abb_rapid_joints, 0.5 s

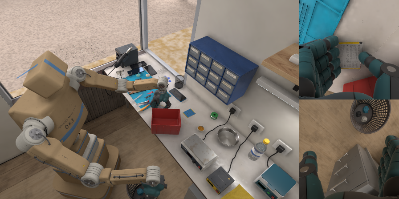R joints 51 14 61 16 -107 -82, 661 -242 1, 0 0 -100, 0 100 0, 156, tips 0 -96 181, 43 93 184, 14 93 184, -14 93 184, -43 93 184. L joints 42 34 72 -148 111 -11, 609 408 29, -1 0 -100, 97 -23 -1, 45, tips 0 37 180, 43 -34 184, 14 -34 184, -14 -34 184, -43 -34 184. Torso joints 373. Camera 715 -584 1213, -13 66 -74, 98 19 -1
T_ROB_R: MoveAbsJ [51.2,14.1,61.2,15.5,-106.5,-81.8], vmax, fine, tool0;
T_ROB_R: g_MoveTo 156.4;
T_ROB_R: Set_thumb [0.0,-95.8,180.6];
T_ROB_R: Set_index [42.7,92.9,183.7];
T_ROB_R: Set_middle [14.2,92.9,183.7];
T_ROB_R: Set_ring [-14.2,92.9,183.7];
T_ROB_R: Set_little [-42.7,92.9,183.7];
T_ROB_L: MoveAbsJ [42.0,33.5,71.7,-148.0,110.7,-11.2], vmax, fine, tool0;
T_ROB_L: g_MoveTo 45.1;
T_ROB_L: Set_thumb [0.0,37.0,180.5];
T_ROB_L: Set_index [42.7,-34.0,183.7];
T_ROB_L: Set_middle [14.2,-33.9,183.6];
T_ROB_L: Set_ring [-14.2,-34.0,183.7];
T_ROB_L: Set_little [-42.7,-34.0,183.7];
Set_torso [373.3];

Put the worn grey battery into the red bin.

T_ROB_L: MoveAbsJ [41.9,33.5,71.5,-148.0,110.4,-11.2], vmax, fine, tool0;
T_ROB_L: g_MoveTo 34.7;
T_ROB_L: Set_thumb [0.0,32.0,180.5];
T_ROB_L: Set_index [42.7,-28.8,183.4];
T_ROB_L: Set_middle [14.2,-28.8,183.4];
T_ROB_L: Set_ring [-14.2,-28.8,183.4];
T_ROB_L: Set_little [-42.7,-28.8,183.4];
